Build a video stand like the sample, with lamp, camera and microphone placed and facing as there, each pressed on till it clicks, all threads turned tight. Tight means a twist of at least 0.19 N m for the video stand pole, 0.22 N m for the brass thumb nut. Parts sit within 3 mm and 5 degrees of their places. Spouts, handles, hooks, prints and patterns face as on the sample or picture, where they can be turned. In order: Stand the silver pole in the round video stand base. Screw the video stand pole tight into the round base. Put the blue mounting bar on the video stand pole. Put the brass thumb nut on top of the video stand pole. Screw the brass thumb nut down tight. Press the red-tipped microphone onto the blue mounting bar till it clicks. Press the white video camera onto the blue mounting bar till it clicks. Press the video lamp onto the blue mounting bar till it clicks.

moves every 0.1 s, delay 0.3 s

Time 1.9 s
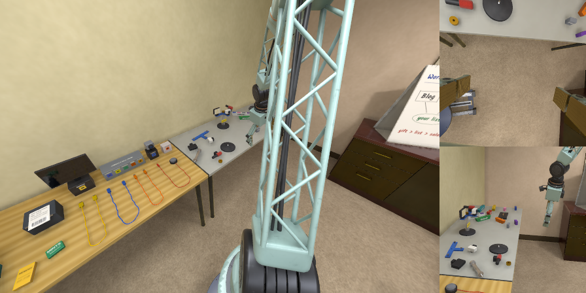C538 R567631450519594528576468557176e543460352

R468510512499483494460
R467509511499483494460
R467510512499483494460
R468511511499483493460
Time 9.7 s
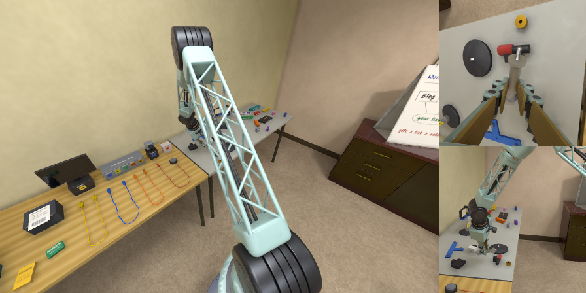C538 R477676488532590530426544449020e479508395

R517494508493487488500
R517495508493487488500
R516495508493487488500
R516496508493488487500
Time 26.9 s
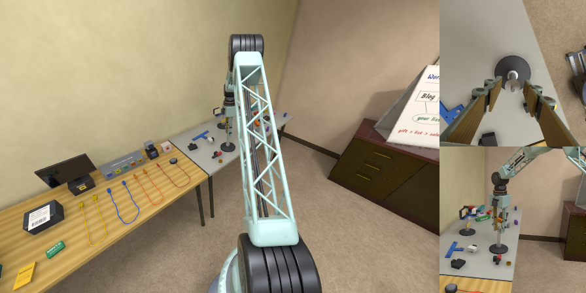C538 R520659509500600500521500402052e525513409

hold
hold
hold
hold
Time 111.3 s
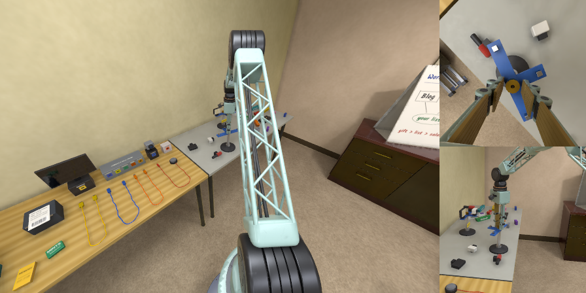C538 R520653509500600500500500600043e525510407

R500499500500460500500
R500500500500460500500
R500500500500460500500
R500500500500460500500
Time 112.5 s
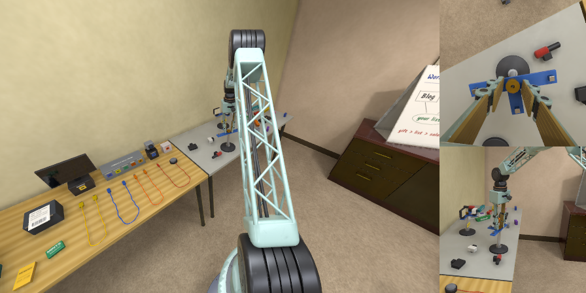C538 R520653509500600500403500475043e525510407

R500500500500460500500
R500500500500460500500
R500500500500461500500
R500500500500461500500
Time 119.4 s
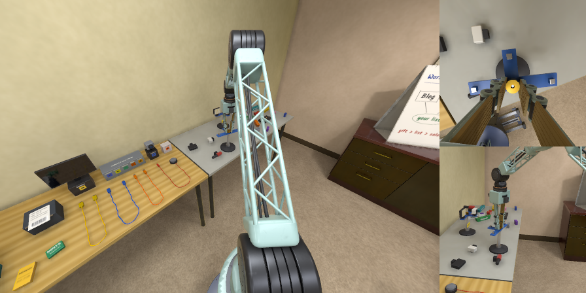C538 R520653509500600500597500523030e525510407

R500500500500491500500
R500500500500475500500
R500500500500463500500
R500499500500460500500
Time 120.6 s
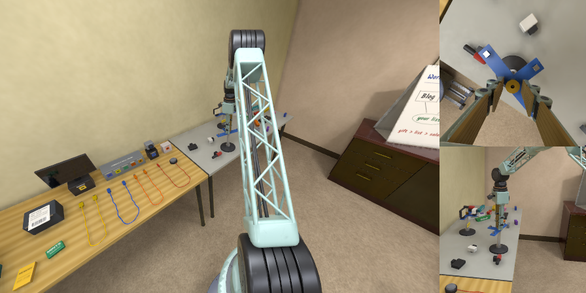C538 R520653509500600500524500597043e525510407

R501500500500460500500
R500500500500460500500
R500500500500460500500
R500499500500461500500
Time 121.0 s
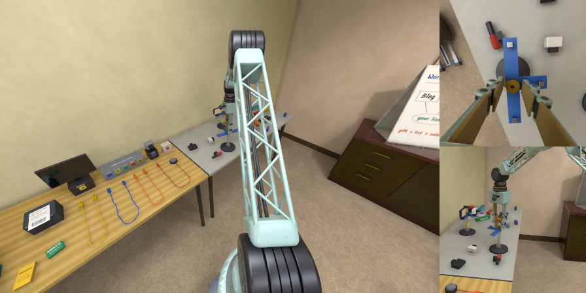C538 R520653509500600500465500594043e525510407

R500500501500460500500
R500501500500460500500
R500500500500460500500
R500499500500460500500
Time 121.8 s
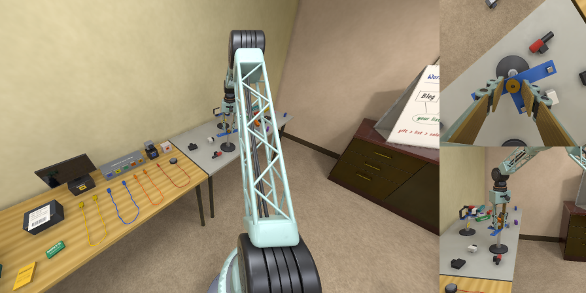C538 R520653509500600500400500499043e525510407

R500500500500460500500
R500500500500460500500
R500500500500461500500
R500500500500464500500
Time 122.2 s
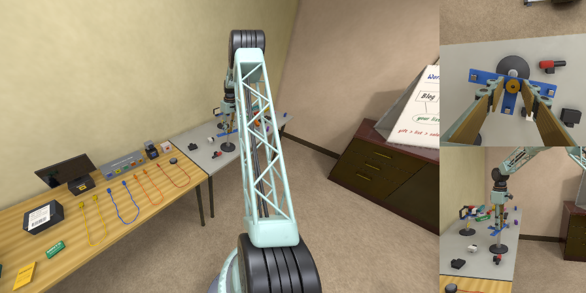C538 R520653509500600500419500442043e525510407

R500500500500477500500
hold
R500500500500499500500
R500500500500500500460
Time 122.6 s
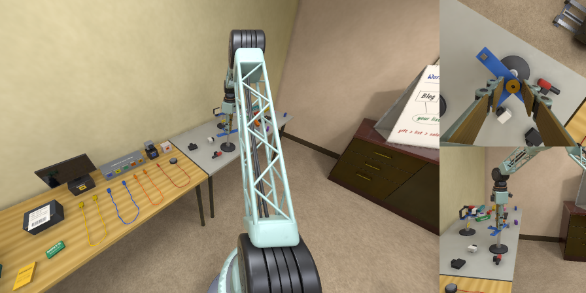C538 R520653509500600500465500406043e525510407

R500500500500501500460
R500500500500501500460
R500500500500500500460
R500500500500500500469
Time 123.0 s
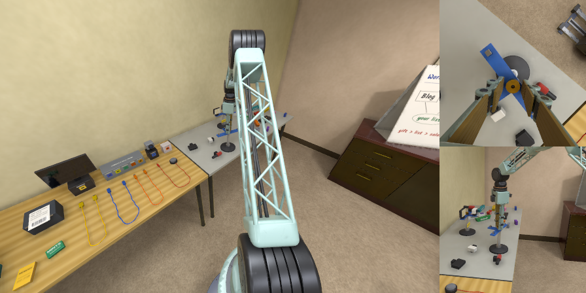C538 R520653509500600500472500404043e525510407

hold
R500500500500503500500
R500500500500517500500
R500500500500533500500
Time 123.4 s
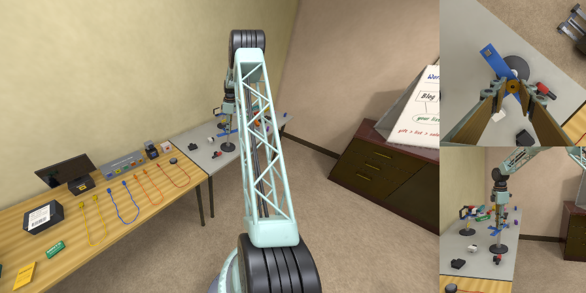C538 R520653509500600500471500404030e525510407

R500500500500540500500
R500500500500540500500
R500500500500540500500
R500500500500541500500
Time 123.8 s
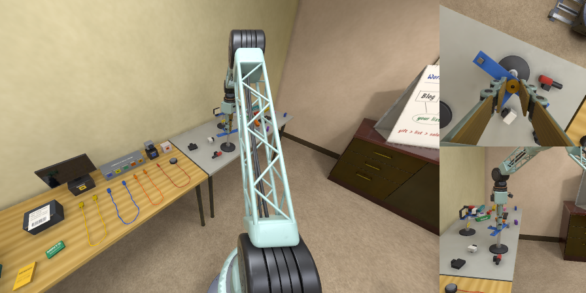C538 R520653509500600500441500419030e525510407

R500500500500541500500
R500500500500541500500
R500500500500541500500
R500500500500541500500
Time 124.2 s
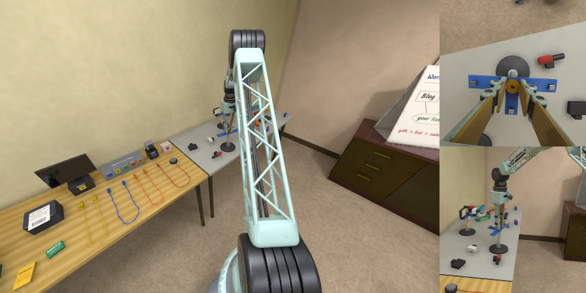C538 R520653509500600500405500468030e525510407

R500500500500541500500
R500500500500541500500
R501500500500540500500
R501500500500540500500
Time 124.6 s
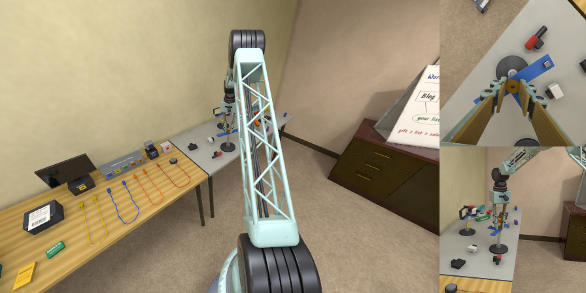C538 R520653509500600500405500530030e525510407

R500500500500541500500
R500500500500541500500
R500500500500541500500
R501500500500541500500
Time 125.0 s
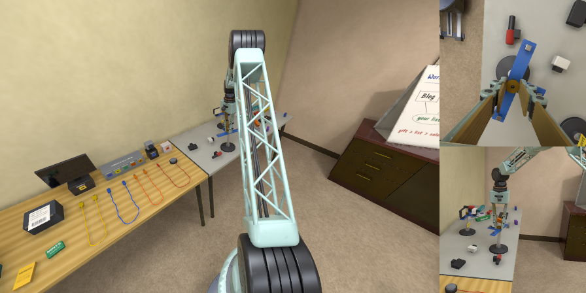C538 R520653509500600500439500580030e525510407

R501500500500541500500
R501501500500540500500
R500504500500532500500
R500507500500524500500
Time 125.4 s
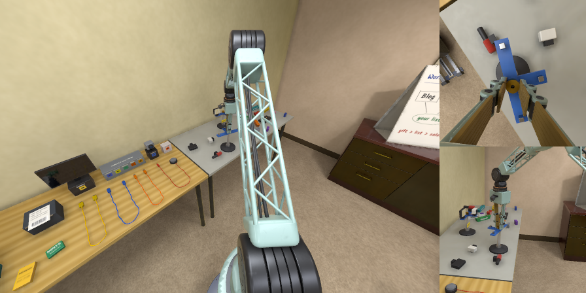C538 R520653509500600500498500600030e525510407

R500509500500519500500
R501510500500519500500
R501511500500520500500
R501511500500521500500
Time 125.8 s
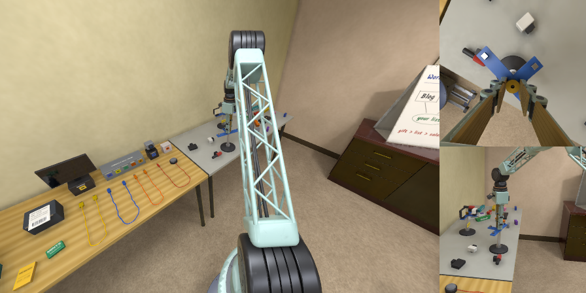C538 R520653510500600500541500591030e525510408

R500511500500521500500
R500511500500520500500
R500511500500513499500
hold
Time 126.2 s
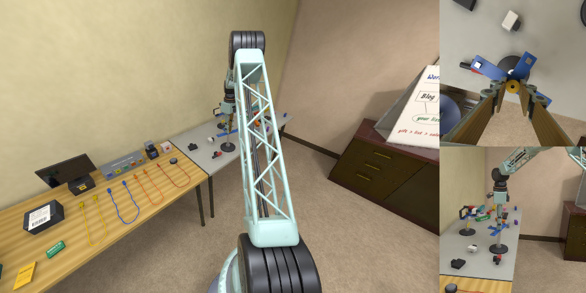C538 R520653510500600500565500576030e525510408

hold
R501506500500503500500
R500501500500503500517
R500500500
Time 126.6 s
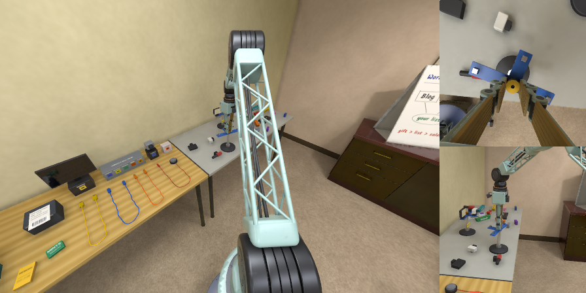C538 R520653510500600500574500567030e525510408

hold
hold
hold
hold
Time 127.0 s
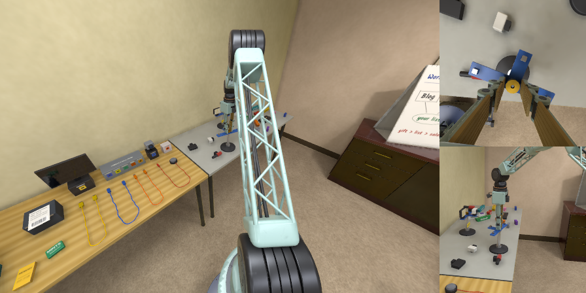C538 R520653509500600500575500566044e525510407

R500496500
R501491499
R503488494502500502500
R506489487504499504500
R510494475507499507500
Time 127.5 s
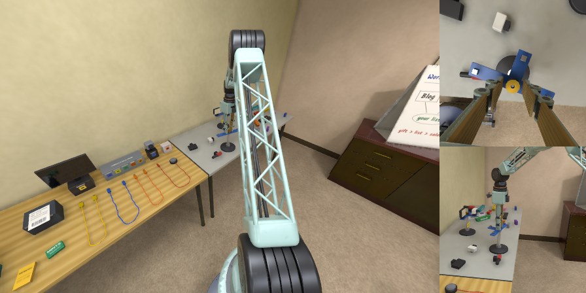C538 R520653509500600500576500565047e525509407

R511501467509499510540
R509509463510499511540
R504515464510499511540
R500519467508500509540
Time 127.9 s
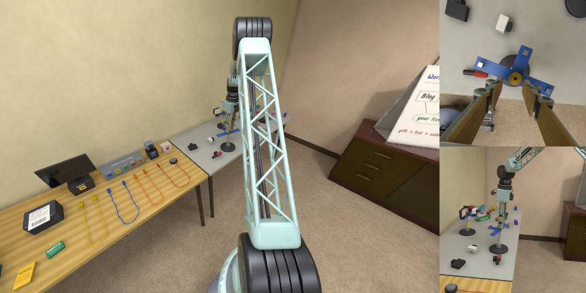C538 R522649504495600506575500566047e529500400

R497518473506500507540
R493518478505499506540
R491517482504499506530
R489517484504499505500
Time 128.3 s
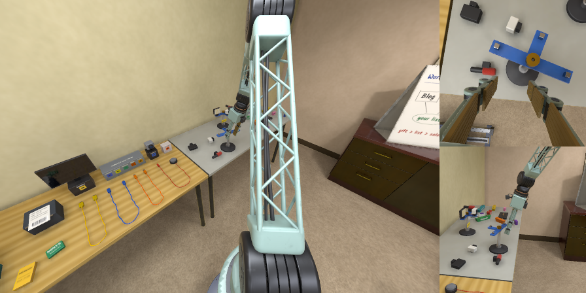C538 R524654489481596522575500566078e537488389

R487518487503499505500
R484518488503499504500
R483518491504499504500
R479520492504500504500
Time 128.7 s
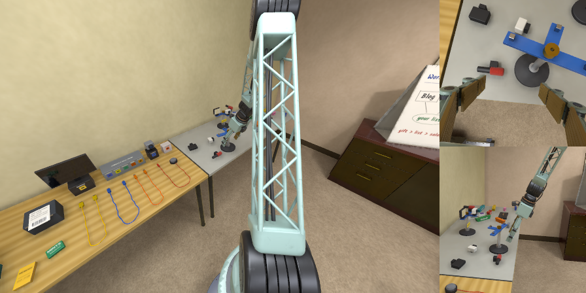C538 R521662480473592529574500567123e539487388

R477521494503500504500
R473522495503499504500
R473522497503499503500
R478517499502500503500
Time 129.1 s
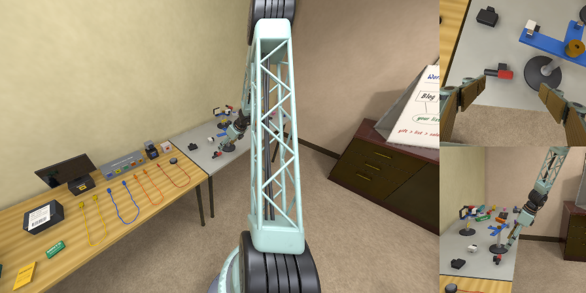C538 R513670476468588534574501567123e537491392

R484511500501500502500
R493505500
R497502500
hold
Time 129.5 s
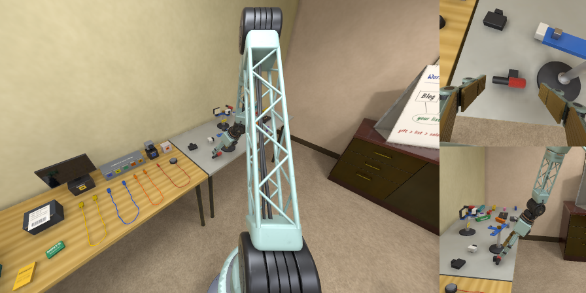C538 R502679474464586537573501568123e533498398

hold
R499504501
R497509503
R495517506
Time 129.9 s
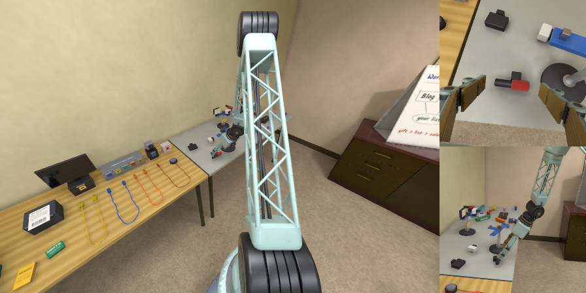C538 R500681474464585538573501568123e531499399

R494522507
R493522507
R494518506
R496511504501500500500
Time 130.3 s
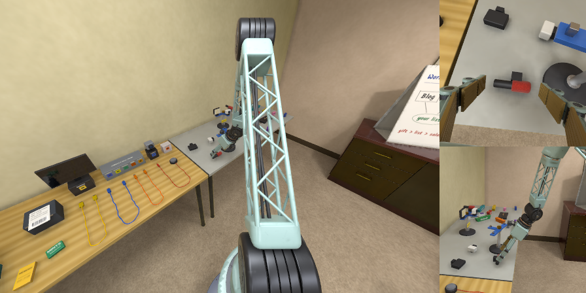C538 R499686476463585537573502568123e530502402

R499506502
hold
R500500501
hold
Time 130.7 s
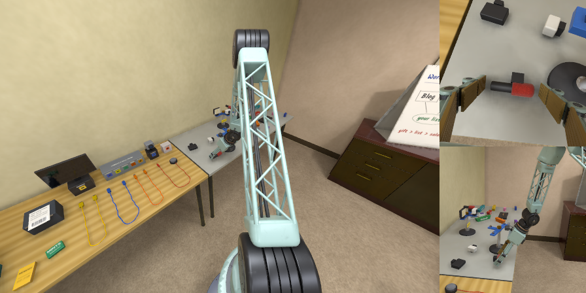C538 R497693478463585538573502568123e529509407

R500500500500500500460
R500500500500500500460
R500500500500500500460
R500500500500500500460
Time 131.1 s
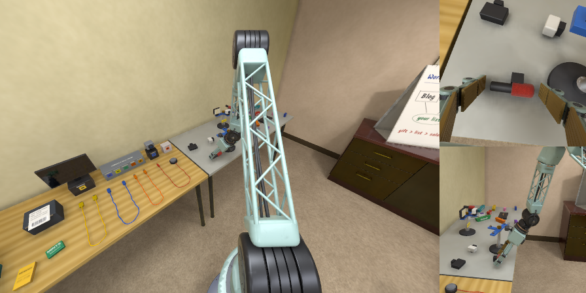C538 R497693479463585538573501568123e529510407

R500500500500500500460
R500500500500500500490
R500500500500500500490
R500500500500500500490
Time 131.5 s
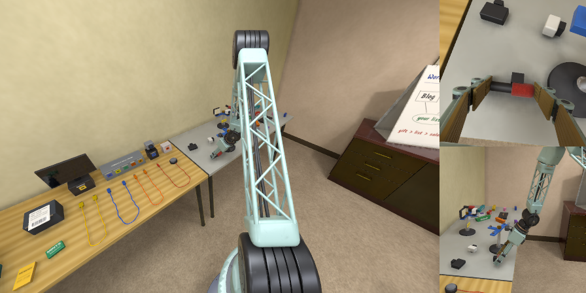C538 R497693478463585538573501568096e529510407

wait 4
R501496500
R502491500501500499500
R505485500501498496500
R508481501501496492500
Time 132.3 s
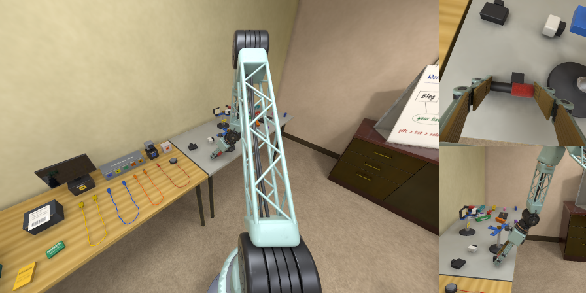C538 R497693478463585538573501568095e529510407

R513477502502494488500
R516476502503493485500
R518477502503492484500
R519478502502492483500
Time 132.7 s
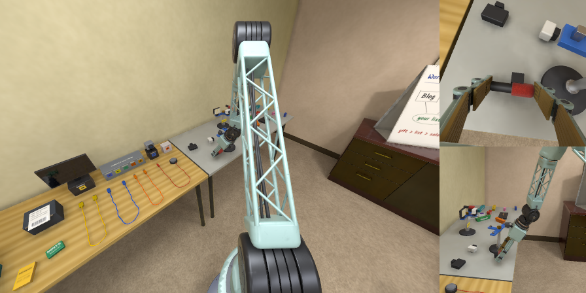C538 R499686479468587538570494571095e528504403

R520478503502492482500
R520478504502492481500
R520477504501492481500
R519476505500492481500
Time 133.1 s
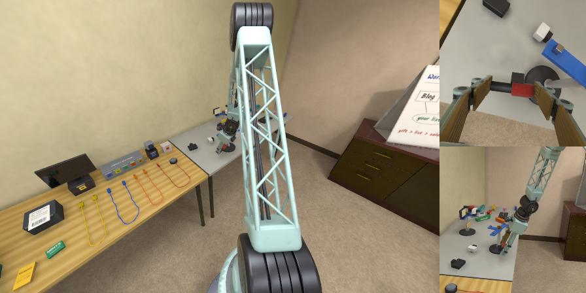C538 R507676480483591539557477579095e525495395

R519475505500493481500
R520476505499493481500
R520474506498493480500
R519474508498493480500
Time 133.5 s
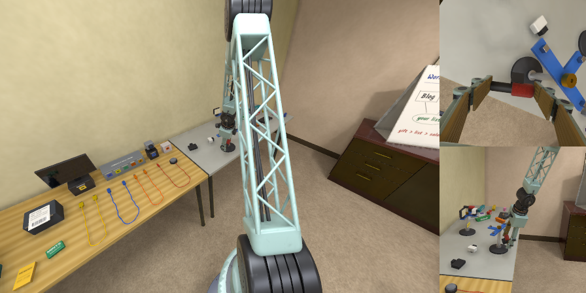C538 R516666481502592540538462584095e521488389

R516474508498493480500
R514473510498493481500
R508474512498493481500
R501477512497493481500
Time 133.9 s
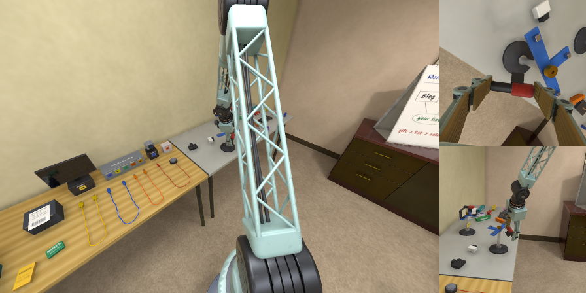C538 R525656484522589539517457589095e516484384

R490482513496493481500
R482487512496492481500
R476493511495491482500
R473497509495491482500
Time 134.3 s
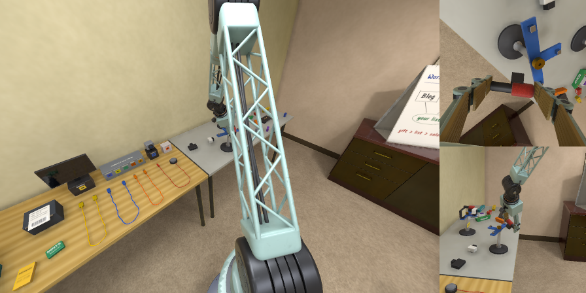C538 R527646488537584539498459591095e510483382

R471500507494492483500
R470502506494492483500
R470503505493492483500
R471504504493493483500
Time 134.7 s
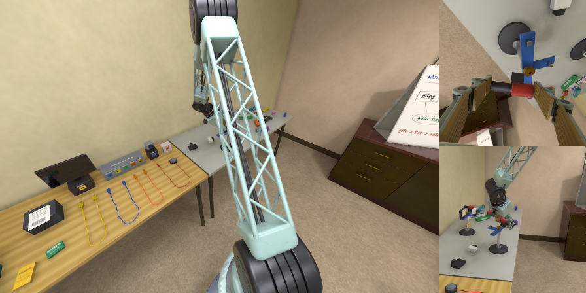C538 R517642493555575538475472593095e497490386

R473503503494495485500
R477503503495495487500
R483502502496496491500
R490502501498498494500
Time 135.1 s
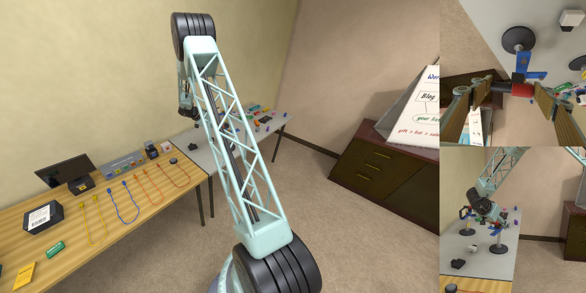C538 R504643495568564536460490591095e481501390

R496501500499499497500
R499501501
hold
hold
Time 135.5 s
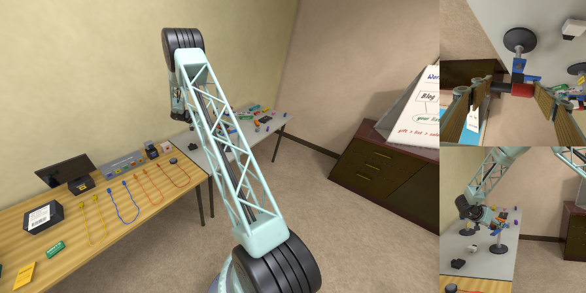C538 R498644495574557536456500590095e472509393

R500506499
R500511499501499500500
R500511500
R500507500
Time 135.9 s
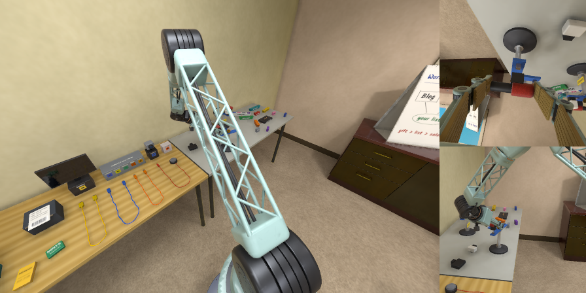C538 R498644496574557536456501590095e472509393

R500506500
R501506500
R500506500
R500506500
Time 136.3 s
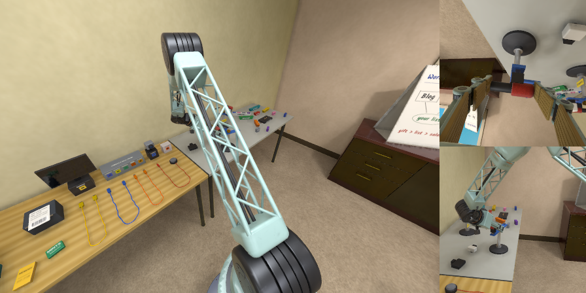C538 R498648495574557537455500589095e471512394

R500504500
hold
R501501500
hold
